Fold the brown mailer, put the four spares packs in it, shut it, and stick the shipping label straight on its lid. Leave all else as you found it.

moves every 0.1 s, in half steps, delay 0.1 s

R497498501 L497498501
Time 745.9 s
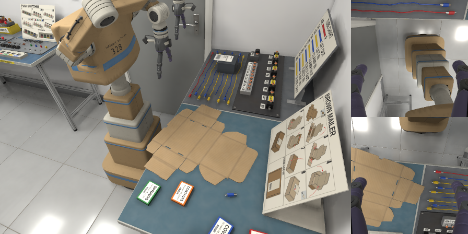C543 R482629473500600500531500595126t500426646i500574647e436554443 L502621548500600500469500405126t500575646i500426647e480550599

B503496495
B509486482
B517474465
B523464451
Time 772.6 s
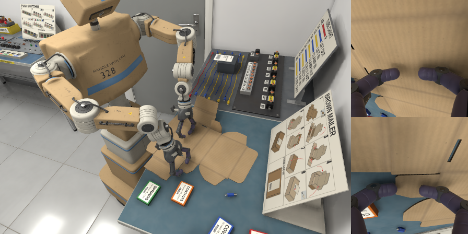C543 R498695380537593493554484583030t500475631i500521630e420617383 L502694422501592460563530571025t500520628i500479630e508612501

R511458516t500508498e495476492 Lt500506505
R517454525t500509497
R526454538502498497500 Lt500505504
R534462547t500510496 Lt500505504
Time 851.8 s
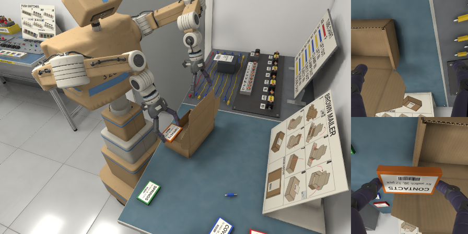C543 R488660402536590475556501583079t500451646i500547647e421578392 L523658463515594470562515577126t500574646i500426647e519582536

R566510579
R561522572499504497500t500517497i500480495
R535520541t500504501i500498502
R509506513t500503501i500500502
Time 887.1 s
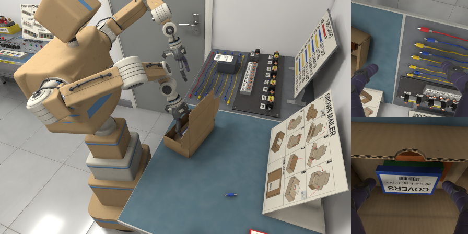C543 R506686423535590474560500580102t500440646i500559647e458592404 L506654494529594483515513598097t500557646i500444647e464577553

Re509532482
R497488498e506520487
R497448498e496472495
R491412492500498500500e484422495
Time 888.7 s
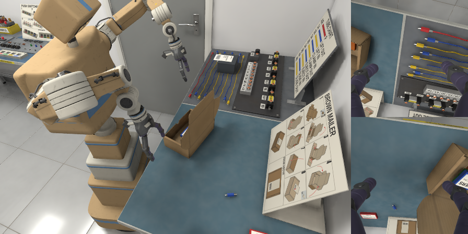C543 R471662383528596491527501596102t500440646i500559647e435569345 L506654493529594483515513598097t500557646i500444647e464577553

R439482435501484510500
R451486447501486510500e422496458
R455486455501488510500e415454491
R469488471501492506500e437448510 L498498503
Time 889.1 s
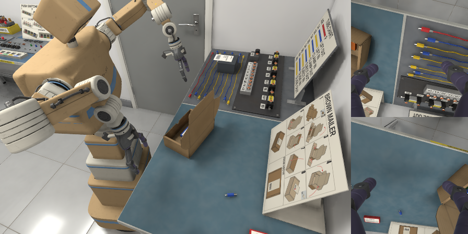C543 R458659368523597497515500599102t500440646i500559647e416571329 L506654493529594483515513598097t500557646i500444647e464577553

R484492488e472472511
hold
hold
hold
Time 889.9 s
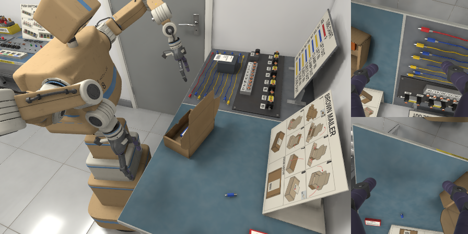C543 R455657364521598498511500599102t500440646i500559647e407565330 L506654493529594483515513598097t500557646i500444647e464577553

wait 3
B503498501
B512492500
B522486499
B529482500
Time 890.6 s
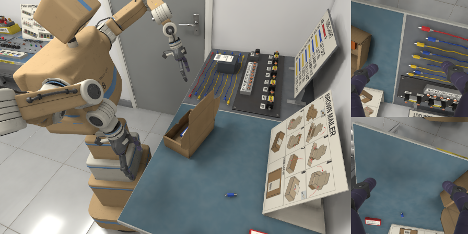C543 R456657363521598498511500599102t500440646i500559647e409565328 L507653492529594483515513598097t500557646i500444647e466577551

B532480500
B531480499
B524485499
B515491500
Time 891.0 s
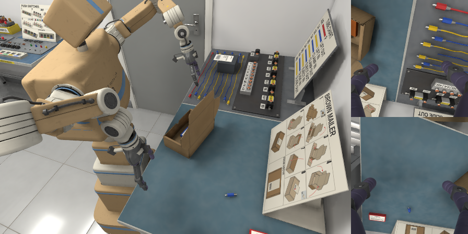C543 R469658352520598498512500599102t500440646i500559647e421565318 L521654481528594483515513598097t500557646i500444647e479577542

hold
R496494507
hold
hold
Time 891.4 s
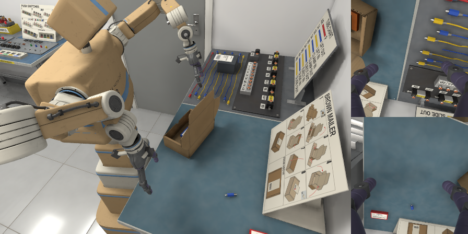C543 R472657350521598498512500599102t500440646i500559647e424564316 L523653479529594483515513598097t500557646i500444647e482577540

hold
hold
hold
R535506482499502494500e520528487
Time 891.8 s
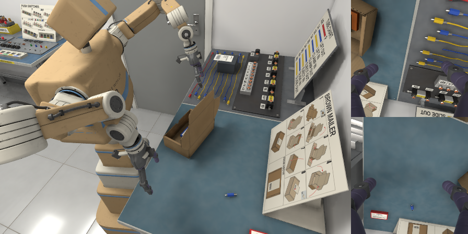C543 R472657350520598498512500599102t500440646i500559647e424565316 L524654479529594483515513598097t500557646i500444647e482577539

R575516460498506489500e538556474
R587522449498506489500e541564476
R588522447496506488500e538562481
R587520449495506485500e536558488
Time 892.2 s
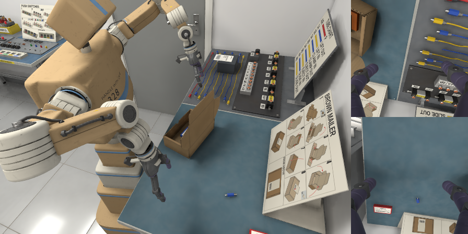C543 R483660345525597497514500599102t500440646i500559647e430574312 L524654479529594483515513598097t500557646i500444647e482577539

R588520451495508485500e536554492
R586518450497508486500e538546500
R589518450497506486500e536540504
R591516449495506485500e539530510
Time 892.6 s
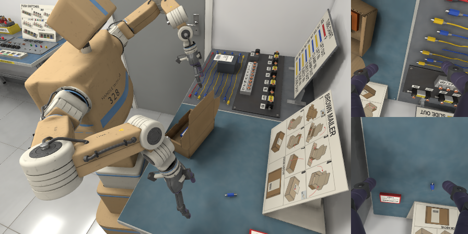C543 R504666332533594493519500598102t500440646i500559647e437585310 L524654479529594483515513598097t500557646i500444647e482577539

R590512451495506485500e540524516
R590510451495506485500e540526518
R589510450495506485500
R591510449495506485500
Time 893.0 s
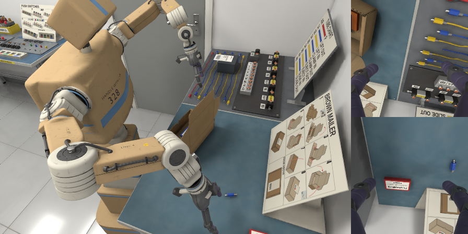C543 R522669322540591490523501597102t500440646i500559647e446591313 L524654479529594483515513598097t500557646i500444647e482577539

R588512451495506485500
R579524458497506486500
R565532465496506488500
R538520481496504491500
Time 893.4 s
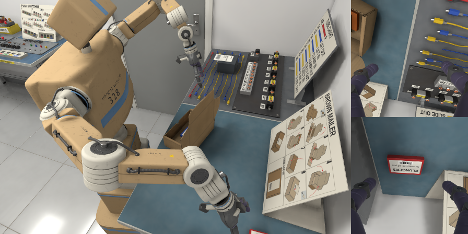C543 R544674310548587486528500596102t500440646i500559647e457597321 L524654479529594483515513598097t500557646i500444647e482577539

R512504496
hold
hold
hold
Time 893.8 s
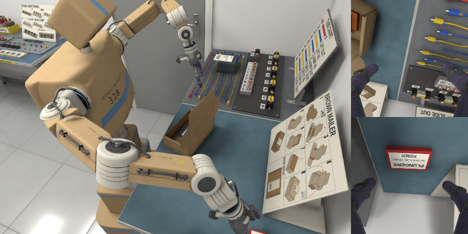C543 R549677307551585484530500595102t500440646i500559647e460601323 L524654479529594483515513598097t500557646i500444647e482577539

hold
R498498503
R498496506
hold
hold
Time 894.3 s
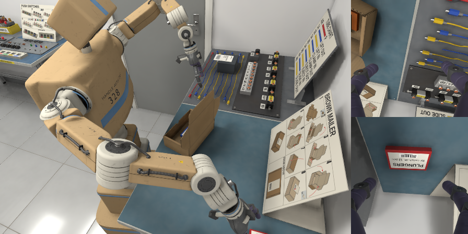C543 R549677307551585484530500595102t500440646i500559647e460601323 L524654479529594483515513598097t500557646i500444647e482577539

hold
R508532498
R518564495
R512564496
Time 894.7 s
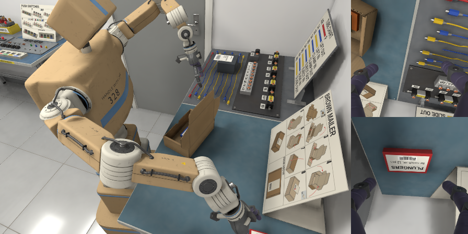C543 R551682307551585484530500595102t500440646i500559647e462603325 L523654479529594483515513598097t500557646i500444647e482577539

R503550499
R496530502
R495516504
R496506502
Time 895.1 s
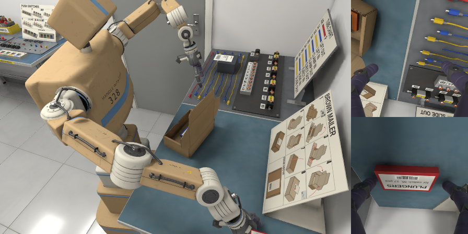C543 R552692306551585484530500595102t500440646i500559647e465612329 L524654479529594483515513598097t500557646i500444647e482577539

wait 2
Ri500499500
Rt500505500i500495500
hold
Ri500494500
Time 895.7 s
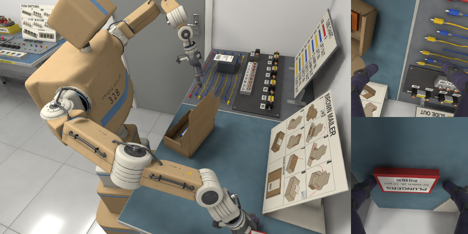C543 R552693306551585484530500596101t500441646i500559646e465613329 L524654479529594483515513598097t500557646i500444647e482577539

Rt500503500i500494500
Ri500494500
Rt500502500i500493501
Rt500498500i500493501
Rt500497500
hold
Ri500494500
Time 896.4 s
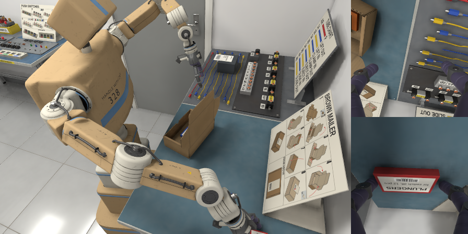C543 R553693306551585484530500596093t500443646i500552646e465613329 L524654479529594483515513598097t500557646i500444647e482577539

hold
hold
Ri500494500
hold
Ri500494501
Ri500493501
hold
Ri500494500
hold
hold
Ri500494500
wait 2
Ri500494501
hold
Ri500499500
Rt500510501i500491500
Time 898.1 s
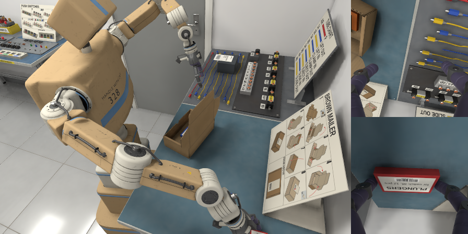C543 R552693306551585484530500595087t500442646i500546647e465613329 L524654479529594483515513598097t500557646i500444647e482577539

Rt500516500i500482498
Rt500519499i500475497
Ri500475497
Ri500474497
hold
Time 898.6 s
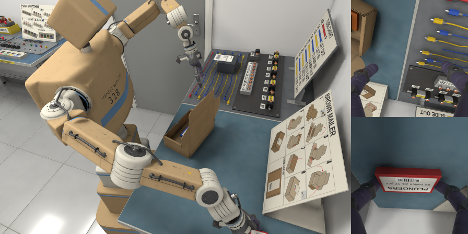C543 R553693306551585484530500595079t500449646i500545646e465613329 L524654479529594483515513598097t500557646i500444647e482577539

hold
R494490501t500515500i500475497
R494476501
R498442503
R496414507
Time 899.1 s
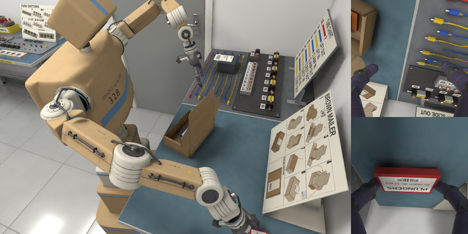C543 R552690306551585484530500595079t500449646i500544646e465611329 L524654479529594483515513598097t500557646i500444647e482577539

R481412526500496500500e485438483 Le503502495
R468424546500494500500
R457450565502492501500
R451472578502490501500
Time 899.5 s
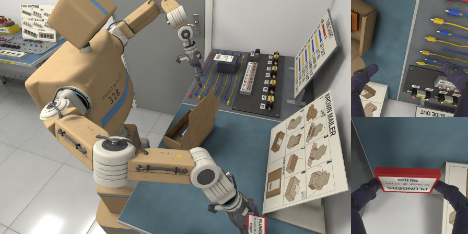C543 R548673313552584485527500596079t500449646i500544646e459599323 L524654479529594483515513598097t500557646i500444647e482577539

R449480581499488502500
R448478583501488503500
R449472581502488501500e487478494
R450466582502488501500e492470502
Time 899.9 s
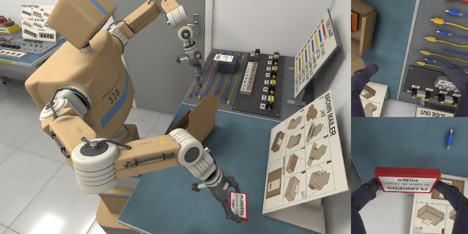C543 R538668330552584489519500598079t500449646i500544646e453594317 L524654479529594483515513598097t500557646i500444647e482577539

R449462581502488501500e495474504
R454464573502490501500e500478507
R470476547
R488490519
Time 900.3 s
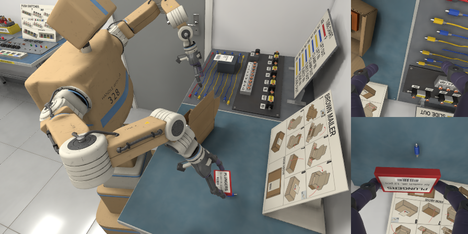C543 R528661346553584494511500599079t500449646i500544646e450588317 L524654479529594483515513598097t500557646i500444647e482577539

hold
hold
R499496502500498500500 B500500499
B499505493
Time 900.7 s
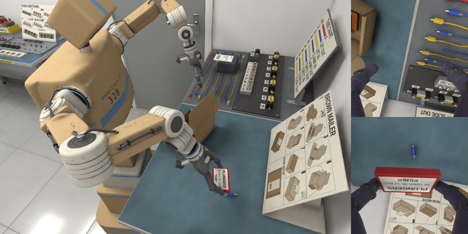C543 R527661346553585494511500599079t500449646i500544646e450587317 L524654479529594483515513598097t500557646i500444647e482577539

B496513480
B493523466
B490532453
B488538443
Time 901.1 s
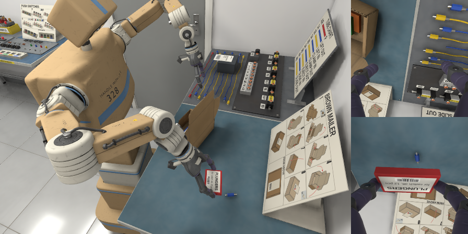C543 R519661345552585491518500598079t500449646i500544646e442587321 L525654477527594481523513597097t500557646i500444647e486577541

B487543435
B486548429
B486549428
B486549427
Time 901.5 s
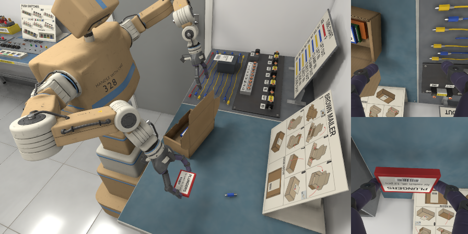C543 R494661345550585480537500593079t500449646i500544646e416587335 L527654474523594476541513590097t500557646i500444647e501577543

R498498503 B487547430
B488541440
B489536447
B492528459
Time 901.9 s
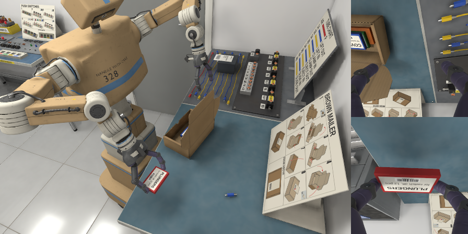C543 R471661350545585471555500584079t500449646i500544646e391587357 L528654470518594472558513580097t500557646i500444647e517577542

B494519472
B497509487
hold
hold
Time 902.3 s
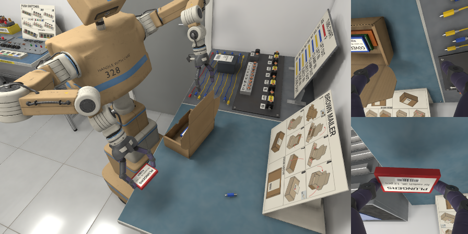C543 R463661353543585468560500580079t500449646i500544646e382587367 L529654468516594470564513576097t500557646i500444647e524577541

hold
hold
hold
hold
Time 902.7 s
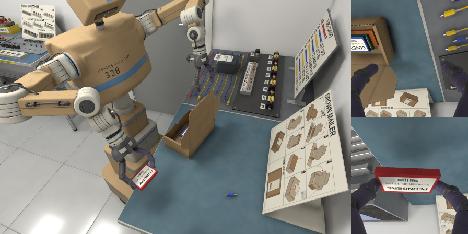C543 R463661353543585468560500580079t500449646i500544646e382587367 L528654468516594471564513576097t500557646i500444647e524577541

hold
R513492539
R529486578
R537486595
